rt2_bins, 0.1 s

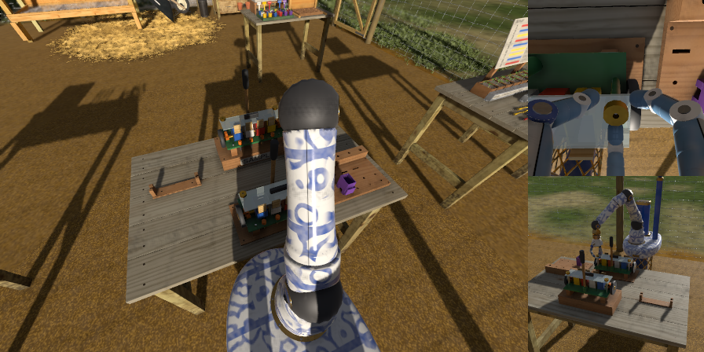R 449 -227 159, 0 0 -100, -52 -85 0, 36, tips 0 -28 148, 22 12 147, -22 12 147. Base. Camera 13 123 785, 60 -23 -77, -36 -93 0

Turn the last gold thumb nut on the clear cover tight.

0 128 128 128 128 128 173 194 128 128 128 128 128 128 128 128 128 128 128 128
